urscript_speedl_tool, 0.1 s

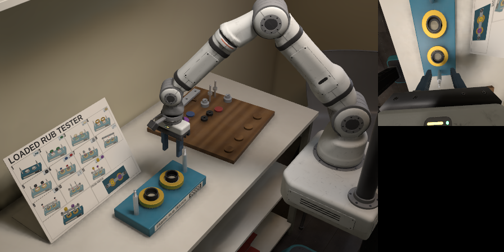R -47 1035 1302, -1 100 0, -81 -1 59, 47. Base. Camera 1203, 0 58 81, 100 -1 0

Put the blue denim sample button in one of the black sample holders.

speedl(in_tool([-0.214, 0.111, 0.014, 0.00, 0.00, 0.00]), a=5)
rq_move(146)
set_base([0.000, 0.000, 0.00])
